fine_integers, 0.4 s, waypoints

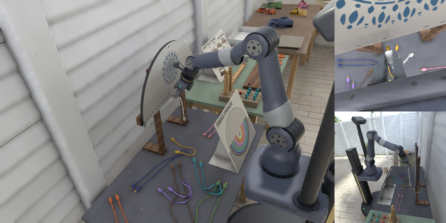R 597 -114 341, 49 0 -87, 0 -100 0, 13. Base. Camera 28 868 1040, 45 -69 -57, -87 -48 -10
59656,-11404,34103,-30356,-30,-7954,1277,0,0,0

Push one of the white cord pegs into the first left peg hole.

60048,-11332,34042,-30380,-21,-7969,0,-18,13,-5
